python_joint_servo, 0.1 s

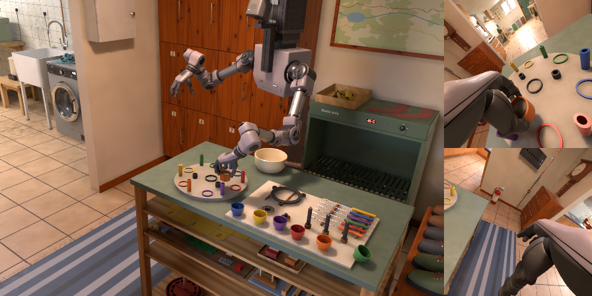R joints 28 51 121 -129 101 -156, 459 -312 292, 0 0 -100, 100 0 0, 96, tips 15 -12 123, 26 105 124, 5 106 125, -16 106 122, -40 102 103. L joints 32 22 80 54 -90 -51, 592 329 95, 2 -6 -100, -58 81 -6, 43, tips 15 -18 124, 23 -76 125, 5 -76 125, -12 -43 56, -28 -40 52. Torso joints 731. Base. Camera 1517 1615 931, -52 -75 -41, -83 56 3
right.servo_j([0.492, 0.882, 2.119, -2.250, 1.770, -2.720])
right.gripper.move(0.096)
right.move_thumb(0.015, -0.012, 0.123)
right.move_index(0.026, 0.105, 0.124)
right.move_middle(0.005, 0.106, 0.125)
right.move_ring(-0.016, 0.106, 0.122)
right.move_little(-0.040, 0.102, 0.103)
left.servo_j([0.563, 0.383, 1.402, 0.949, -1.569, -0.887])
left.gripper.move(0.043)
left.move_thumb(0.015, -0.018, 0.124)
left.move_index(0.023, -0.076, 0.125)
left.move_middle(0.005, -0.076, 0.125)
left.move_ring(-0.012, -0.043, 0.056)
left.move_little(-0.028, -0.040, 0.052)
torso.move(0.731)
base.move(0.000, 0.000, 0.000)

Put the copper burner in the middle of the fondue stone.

right.servo_j([0.491, 0.882, 2.119, -2.250, 1.768, -2.719])
left.servo_j([0.549, 0.256, 1.452, 0.846, -1.561, -0.842])
left.gripper.move(0.028)
left.move_thumb(0.016, -0.036, 0.121)
left.move_index(0.022, -0.067, 0.124)
left.move_middle(0.005, -0.067, 0.123)
left.move_ring(-0.012, -0.042, 0.056)
left.move_little(-0.027, -0.040, 0.051)
